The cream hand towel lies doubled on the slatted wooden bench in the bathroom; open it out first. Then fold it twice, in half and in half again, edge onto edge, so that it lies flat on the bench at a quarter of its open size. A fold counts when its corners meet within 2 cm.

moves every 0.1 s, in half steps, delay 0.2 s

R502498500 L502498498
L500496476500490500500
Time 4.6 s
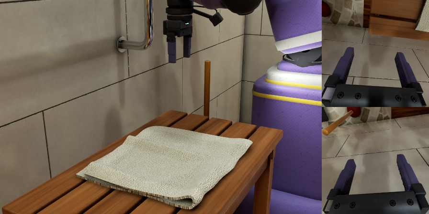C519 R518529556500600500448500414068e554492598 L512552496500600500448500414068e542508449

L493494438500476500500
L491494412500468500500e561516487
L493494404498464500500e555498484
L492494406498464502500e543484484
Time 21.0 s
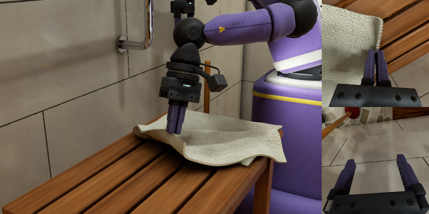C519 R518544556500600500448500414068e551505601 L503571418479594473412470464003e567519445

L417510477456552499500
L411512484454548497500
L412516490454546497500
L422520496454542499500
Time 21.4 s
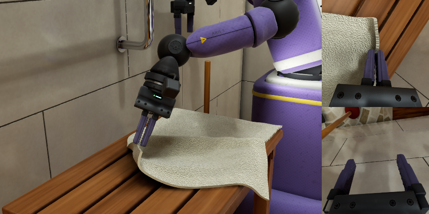C519 R518544556500600500448500414068e551505601 L487574412462583460407464511003e557520445

L429522501453538501500
L438522507455534503500
L446520510457530505500
L462514512471520504500
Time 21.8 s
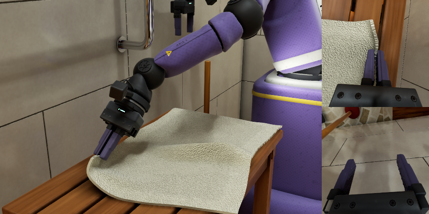C519 R518544556500600500448500414068e551505601 L469580411449568447416476549003e541521449

L484506512
L499498506498504502500
hold
L506496503500500500500
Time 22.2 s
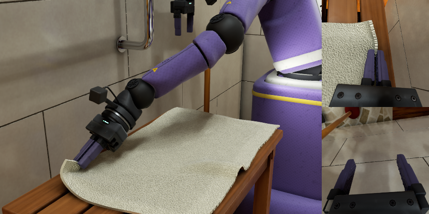C519 R518544556500600500448500414068e551505601 L460584412440555442425487565003e535529456

hold
L504496501
hold
hold
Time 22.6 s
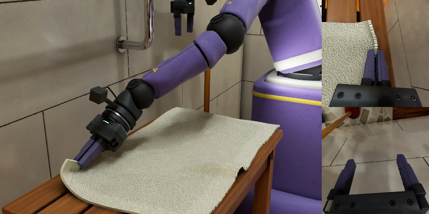C519 R518544556500600500448500414068e551505601 L460584412440555442425487565003e535529456

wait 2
L506496503
L506494503
L506494503
hold
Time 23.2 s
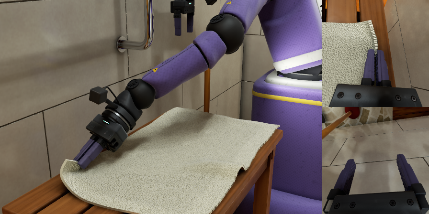C519 R518544556500600500448500414068e551505601 L460584412440555442425487565003e535529456

hold
L506496503500500500535
hold
L504496501
hold
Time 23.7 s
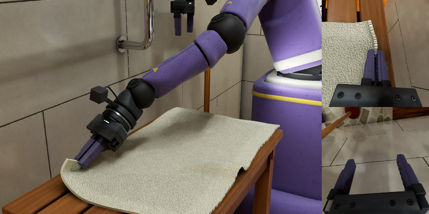C519 R518544556500600500448500414068e551505601 L460584413440555442425487565003e536529455

hold
hold
hold
L503492509497500495500
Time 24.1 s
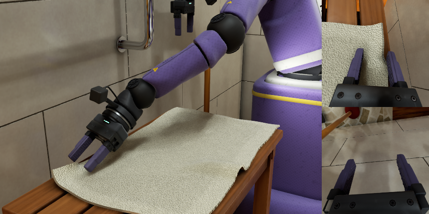C519 R518544556500600500448500414068e551505601 L460584412440555442425487565038e536529455

L502486516492500489500
L503474517487498482500
L506464511484498475500
L507470505489498480500
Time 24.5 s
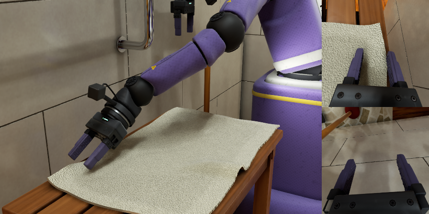C519 R518544556500600500448500414068e551505601 L460583414442556441425492566038e535528455

L506484503
hold
hold
L496518501498508502497
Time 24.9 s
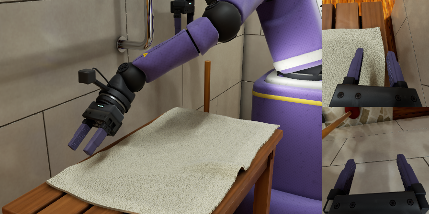C519 R518544556500600500448500414068e551505601 L460578415451558435424507565038e533522454

L485538504498514502497
L489538506500510500500
L499530506
L504516503
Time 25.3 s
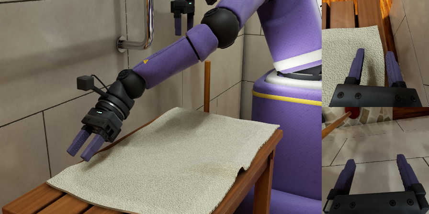C519 R518544556500600500448500414068e551505601 L458582415447557437427507568035e532527457

hold
hold
L506496503
hold
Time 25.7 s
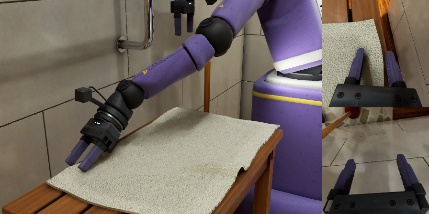C519 R518544556500600500448500414068e551505601 L457587416446558438428507569035e530532461

hold
L504496503500500500465
hold
hold
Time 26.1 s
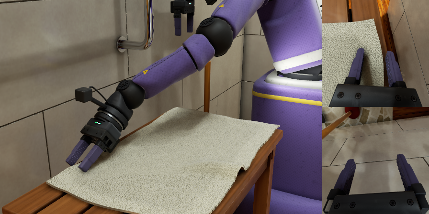C519 R518544556500600500448500414068e551505601 L457587416446558438428507569035e530531461

hold
hold
hold
hold
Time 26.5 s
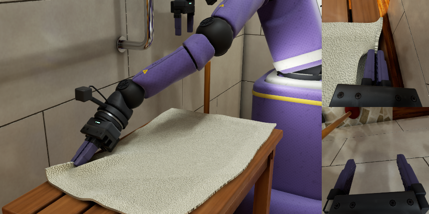C519 R518544556500600500448500414068e551505601 L457586416446558438428507569003e530531461

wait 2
L522482501513492508500
L538466502526484514500
L543460507530482515500e540448454
L543462511530482515500e548468465
L543460509530480515500e553484472
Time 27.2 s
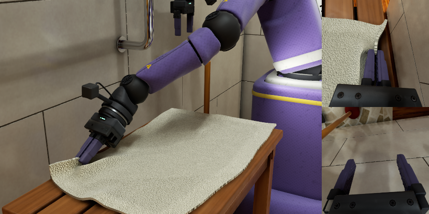C519 R518544556500600500448500414068e551505601 L461583416446560441425497566003e534526455

L540458506526480514500
L526470502517486509500
hold
hold
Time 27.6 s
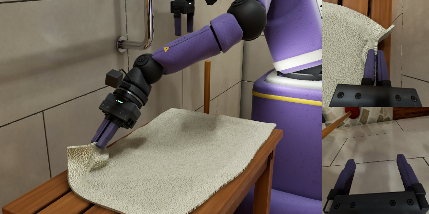C519 R518544556500600500448500414068e551505601 L469575418448567447418476552003e546521448

hold
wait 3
L502498500
hold
hold
